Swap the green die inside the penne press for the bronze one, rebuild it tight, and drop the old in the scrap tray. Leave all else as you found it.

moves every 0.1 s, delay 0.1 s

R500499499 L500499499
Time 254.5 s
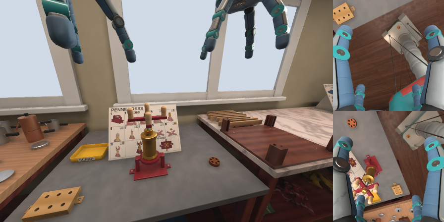C518 R533489315500600500417500445126t500427623i572500623m500572623r428500623e604426298 L469492291500600500583500556126t500573623i573500623m500427623r427500623e413446247 E467518

B503500496
B512500484
R500499501 L500499501 B523499467
R500500503 B533499452
R501500503 L501500503 B541498441
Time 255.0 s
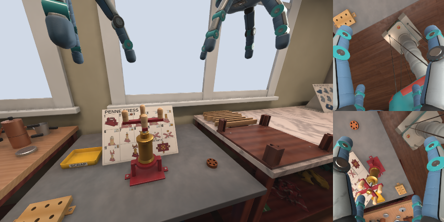C518 R533489315500600500417500445126t500427623i572500623m500572623r428500623e603426298 L469492291500600500583500556126t500573623i573500623m500427623r427500623e414446244 E467518

B547497433
B551495432
B551493437
B547492444
B542491459
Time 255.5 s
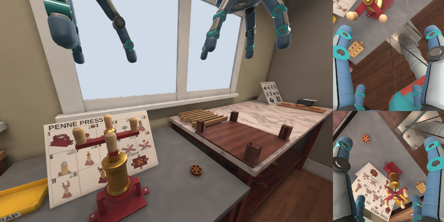C518 R533489315500600500417500445126t500427623i572500623m500572623r428500623e603426299 L470493291500600500583500556126t500573623i573500623m500427623r427500623e414446241 E467518

B533489479
B522488493
R501498498 L501498498 B510487507
hold
L501497495
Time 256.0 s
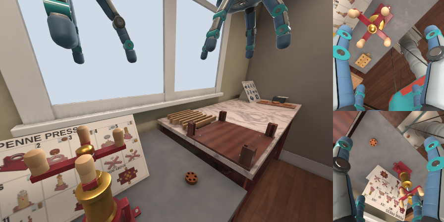C518 R533489315500600500417500445126t500427623i572500623m500572623r428500623e605426296 L469493291500600500583500556126t500573623i573500623m500427623r427500623e414446247 E467518

hold
hold
hold
hold
R500499498
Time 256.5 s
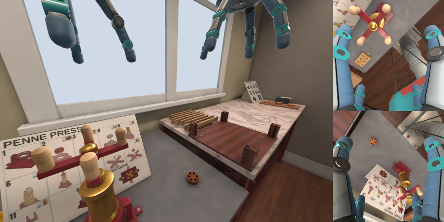C518 R533489315500600500417500445126t500427623i572500623m500572623r428500623e604426298 L469492291500600500583500556126t500573623i573500623m500427623r427500623e413446246 E467518

hold
hold
B500500500
E512504
E539512
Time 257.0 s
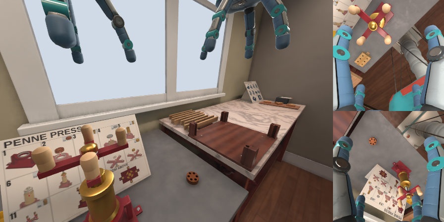C518 R533489315500600500417500445126t500427623i572500623m500572623r428500623e604426297 L469492291500600500583500556126t500573623i573500623m500427623r427500623e413446247 E467518

E571522
E596530
E604532
E592528
E562519
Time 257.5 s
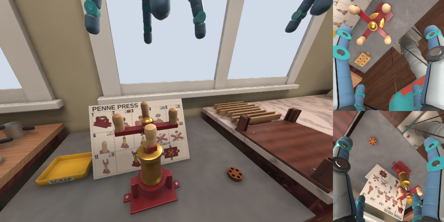C525 R565486294500600500401500484126t500427623i572500623m500572623r428500623e623423249 L498490298500600500599500517126t500573623i573500623m500427623r427500623e429443281 E491525

hold
hold
hold
hold
hold
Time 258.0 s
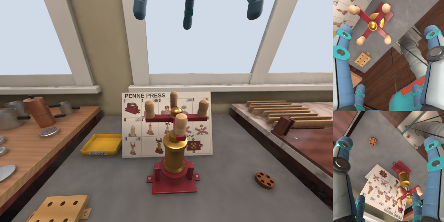C528 R575485283500600500400500500126t500427623i572500623m500572623r428500623e625422230 L509488298500600500600500501126t500573623i573500623m500427623r427500623e438442292 E500528

hold
hold
R500502499e496498497 L500502499e500505501
R500509499e490498493 L500509499e500513501
R499516499e486502492 L500516499e500521502
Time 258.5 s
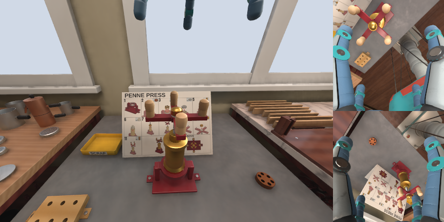C528 R575485283500600500400500500126t500427623i572500623m500572623r428500623e624421229 L509489298500600500600500501126t500573623i573500623m500427623r427500623e438442292 E500528

R499522499e485506493 L500522499e500525502
R500525500e486508494 L500525500e500526502
R500522499e489511496 L500522500e500524502
R500517499e491512496 L500518499e500521501
R500517499e491512496 L500517499e500521501
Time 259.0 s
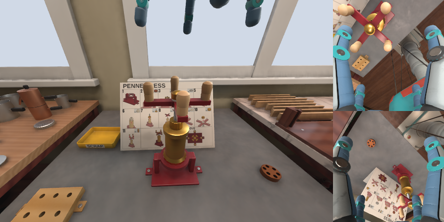C528 R575487283500600500400500500126t500427623i572500623m500572623r428500623e617413226 L509490298500600500600500501126t500573623i573500623m500427623r427500623e438444293 E500528

R500518499e491513497 L500517499e500521501
R499518499e491513497 L500518499e500522502
R500517500e493515498 L500517499e500521502
R500512499e498518497 L500512499e500518501
R500505499e500513498 L500505499e500511500
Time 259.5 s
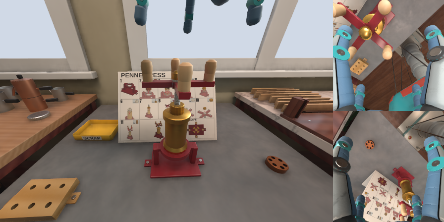C528 R575486283500600500400500500126t500427623i572500623m500572623r428500623e613409224 L509490298500600500600500501126t500573623i573500623m500427623r427500623e438445294 E500528

Re500505499
hold
hold
hold
hold
R501499499500500501500
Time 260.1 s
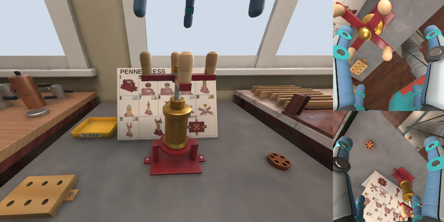C528 R575484283500600500400500500126t500427623i572500623m500572623r428500623e613410223 L509488298500600500600500501126t500573623i573500623m500427623r427500623e438445294 E500528

R502499501501500502500
R505499504502500504500e508504497
R509499507504500507500e513508495
R511499509505499509500e518513493
R514501511506499511500e522517493
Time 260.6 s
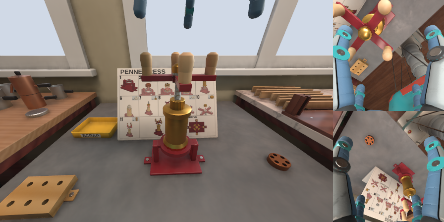C528 R578485285492600504400492500126t500427623i572500623m500572623r428500623e617413221 L509488298500600500600500501126t500573623i573500623m500427623r427500623e438445294 E500528

R516503514507499513500e526522494
R516506516508498514500e528526495
R515511517509497515500e529531497
R513515518509497515500e530536500
R509519519509496515500e529540504
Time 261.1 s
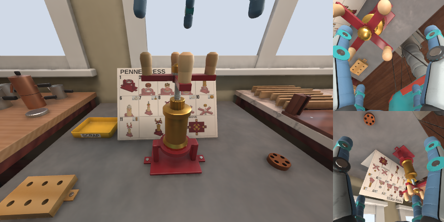C528 R586488294466592518406467493126t500427623i572500623m500572623r428500623e631426219 L509488298500600500600500501126t500573623i573500623m500427623r427500623e438445294 E500528

R504524520509494516500e526543509
R498530520509493515500e522545514
R490533520509492514500e518545519
R482535518508491512500e513544524
R474537516507490511500e508543529
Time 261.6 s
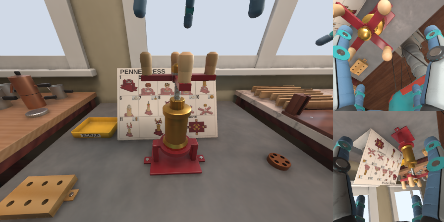C528 R585504306439575526421444475126t500427623i572500623m500572623r428500623e644450225 L509488298500600500600500501126t500573623i573500623m500427623r427500623e438445294 E500528

R467537514507489510500e503540532
R463536510507488508500e498535533
R460535506507488506500e493532535
R458532503506488504500e491528534
R460527499505488503500e489524531
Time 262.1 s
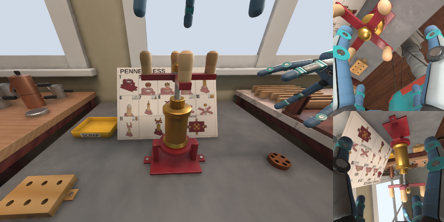C528 R565525312423561519439438451126t500427623i572500623m500572623r428500623e645471243 L509488298500600500600500501126t500573623i573500623m500427623r427500623e438445294 E500528

R463524496505488502500e488520528
R467521495505490501500e488513525
R472517495504491501500e489510521
R479512494503493500500e490509516
R485508495502495500500e493506511
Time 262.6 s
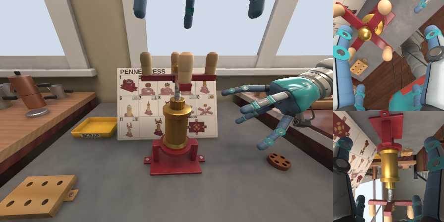C528 R546537310418557507453441435126t500427623i572500623m500572623r428500623e639481258 L509488298500600500600500501126t500573623i573500623m500427623r427500623e438445294 E500528

R491504497502497500500e496501507
Re498501503
hold
L500498499
hold
hold
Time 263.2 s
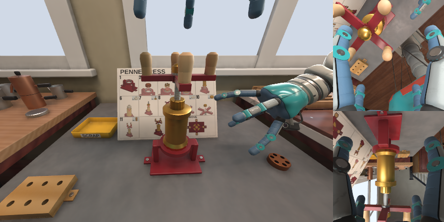C528 R543539309418557506455442432126t500427623i572500623m500572623r428500623e636483261 L509488298500600500600500501126t500573623i573500623m500427623r427500623e438445294 E500528

hold
R500498498
hold
R500498499
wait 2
R491501500t500507500i493500500m500493500r507500500 L503499503500515500500
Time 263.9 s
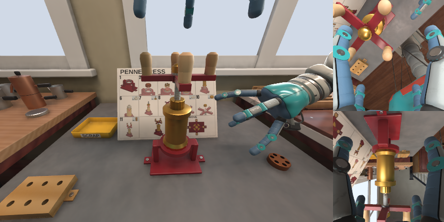C528 R543539309418557506455442432126t500427623i572500623m500572623r428500623e637483261 L509488298500600500600500501126t500573623i573500623m500427623r427500623e438445294 E500528

R481503500t500512500i488500500m500488500r512500500 L506499506500531500500
R475505501t500511500i489500500m500489500r511500500 L506499508500536500500
R473506501t500509499i491500499m500491499r509500499 L506499508500536500500
R477505501t500501501i494500501m500494501r506500501 L507499507500536500500
R483503500t500517501i470500499m500470499r530500499 L507499507501536500500
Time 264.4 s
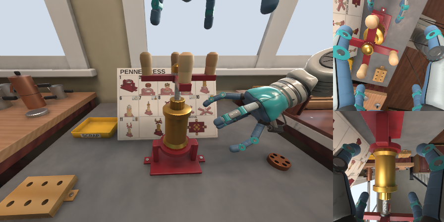C528 R535541309418557505455442432108t500439623i561500624m500561624r439500624e631485268 L511488301500600500591500459126t500573623i573500623m500427623r427500623e442448294 E500528

R491501500t500499500i499500500m500499500r501500500 L507498507501536499500
R497499499t500498499 L506499507500536500500
Rt500496499i512500499m500512499r488500499 L506499508500536500500e508498498
Rt500499499i507500499m500507499r493500499 L507499508500536500500e507495497
Ri503500499m500503499r497500499 L507498507500536500500e508496497
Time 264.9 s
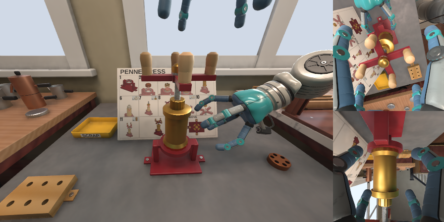C528 R528543310418557505455442432097t500443624i554500624m500554624r446500624e628486271 L515488306500600500538500408126t500573623i573500623m500427623r427500623e446449294 E500528

L506499506501533500500e508502499
L503499504501520500500e504503500
L501499501500507500500
hold
R500499499 L500499498500500500500
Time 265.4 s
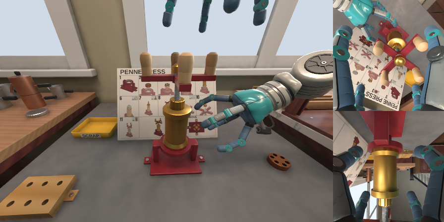C528 R529543310418557506455442432100t500443623i557500623m500557623r443500623e628486271 L518488309500600500493500400126t500573623i573500623m500427623r427500623e449450293 E500528

R498499500t500497500i503500500m500503500r497500500
R489501501
R479502503
R475503504
R474503504500500499500
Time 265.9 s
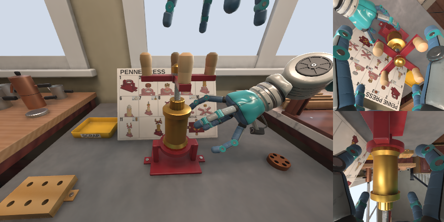C528 R524544310418557505455442432105t500441623i559500623m500559623r441500623e625486275 L518489309500600500493500400126t500573623i573500623m500427623r427500623e449450293 E500528

R473503503 L500498499
R473503504
R477503503
R482501502
R490500501
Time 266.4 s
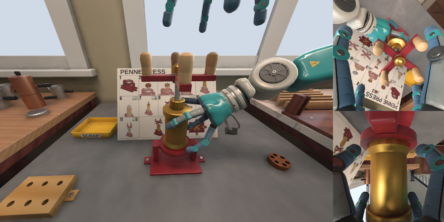C528 R509546313418557505455442432105t500441623i559500623m500559623r441500623e613486285 L518488309500600500493500400126t500573623i573500623m500427623r427500623e449449293 E500528

hold
hold
Rm500499501
Rt500506500i495500500m500498501r505500500
Rt500514500i488500500r512500500
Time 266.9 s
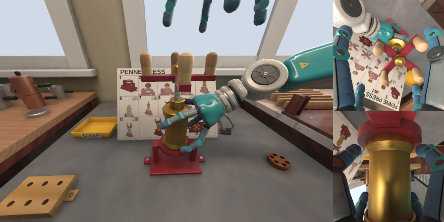C528 R507547313418557505455442432107t500441623i559500623m500561623r441500623e611486286 L518488309500600500493500400126t500573623i573500623m500427623r427500623e449450293 E500528

Rt500511500i488500500m500499500r512500500
Rt500507500i488500500r512500500
Rt500503500i488500500r499500500
Rt500503500i500500501
Rt500504500i501500500
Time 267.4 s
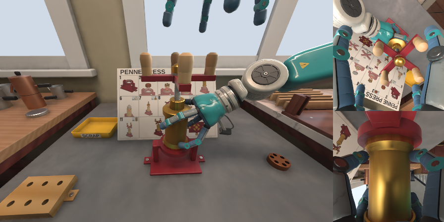C528 R507547313418557505455442432094t500453623i547500623m500561623r453500623e611486286 L518488309500600500493500400126t500573623i573500623m500427623r427500623e449450293 E500528

Rt500506500
Rt500511498i474500495m500472500r527500496
Rt500507499i477500497m500476501r522500498
Rt500510498i475500495m500478499r519500497
Rt500513498i474500495m501490500r510500499
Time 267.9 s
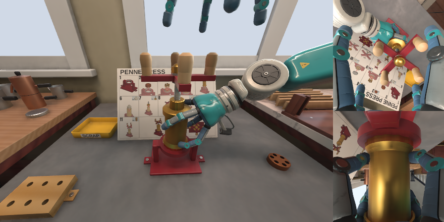C528 R507547313418557505455442432082t500456623i546500623m500551623r459500622e611486286 L518488309500600500493500400126t500573623i573500623m500427623r427500623e449450293 E500528

Rt500514498i473499494m501491501r512499499
Ri472498494m502491501r513498499
Rt500515497i471498493m502488500r515498498
Rt500516497i470497492m503485500r516497498
Rt500517496i468497491m503484499r517496497
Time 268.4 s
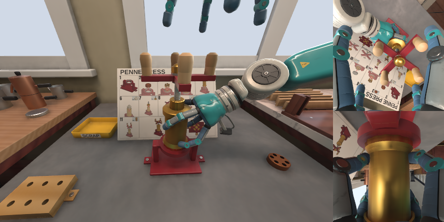C528 R507547313418558505455442432077t500457623i544500623m500547622r461500622e611486286 L518488309500600500493500400126t500573623i573500623m500427623r427500623e449450293 E500528

Rt500518496i467496490m504484499r518496497
Rt500519495i466496489m504484499r520495496
Rt500520495i464495488m505484499r521495496
Rt500521495i463495488m505483500r522494496
Rt500522494i462494486m506482499r522494495
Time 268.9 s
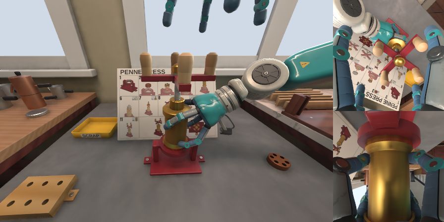C528 R507547313418558505455442432073t500458623i544500623m500544621r462500621e611485287 L518488309500600500493500400126t500573623i573500623m500427623r427500623e449450293 E500528

Rt500523494i460494486m506481499r523493495
Rt500524493i459494484m506480498r524493494
Rt500526493i457493483m506480499r525493494
Rt500527492i456493482m507480498r526492493
Rt500528491i455493480m507479498r527492493
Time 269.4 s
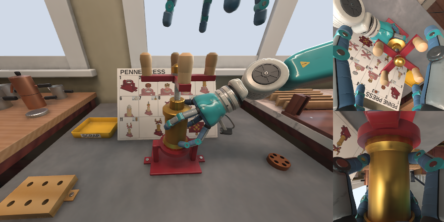C528 R507547313419558505455442432071t500458623i544500623m500543621r462500621e611485287 L518488309500600500493500400126t500573623i573500623m500427623r427500623e449450293 E500528

Rt500529490i454493479m507478497r528492492
Rt500530490i453493478m507478498r528491492
R498499501501499501500t500531489i451493476m508478497r529491491
R498499501501492501500t500532488i450492474m508477497r530491490
R498498502501484501500t500533487i449492473m508476497r531490490
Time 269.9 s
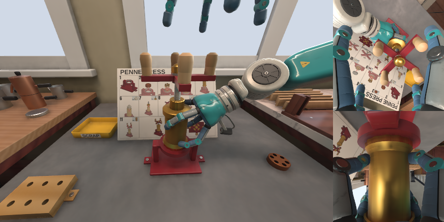C528 R507547313419558505455442432070t500458623i544500623m500542621r463500621e611485287 L518488309500600500493500400126t500573623i573500623m500427623r427500623e449450293 E500528

R497498502501480501500t500534487i448492472m508478497r532490490
R497497502501480501500t500535485i448492471m508478496r533490488
R497497502500480501500t500536485i450491474m509477496r533489488
R497497502500481502500t500537484i450491473m509476495r534489487
R497496501500488502500i449491471m509475495r535489486
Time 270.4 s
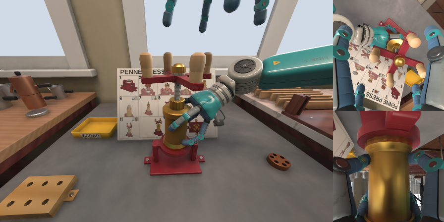C528 R507547313422558479478442421068t500459622i543500623m500540621r462500621e606496287 L518488309500600500493500400126t500573623i573500623m500427623r427500623e449450293 E500528

Ri449490473m509474495r536488486
Ri448491470m509473494r537488485
Rt500538483i448490470m510473494r537488484
Ri447490469m510472494r538488484 Lt500499500
Ri446490468m510471493r539488483 Lt500485506i493500503m500507503r507500503
Ri446490466m510470492r540488482 Lt500457509i477500508m500523508r523500508
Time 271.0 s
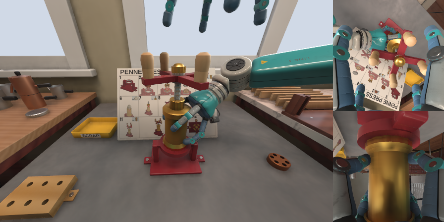C528 R507547313424558471487442420068t500459622i543500623m500540621r463500621e603497288 L518488309500600500493500400126t500573623i573500623m500427623r427500623e449450293 E500528

Ri445491465m510469491r540488481 Lt500433501i458500508m500542508r542500508
Ri445491464m510468491r541488481 Lt500421482i458500505m500542505r542500505
Rt500539482i444491463m511467490r542488480 Lt500445480i464500501m500536501r536500501
Ri444491462m511466490r542489480
Rt500540481i443492461m511465489r543489479 Lt500491493i492500499m500508499r508500499
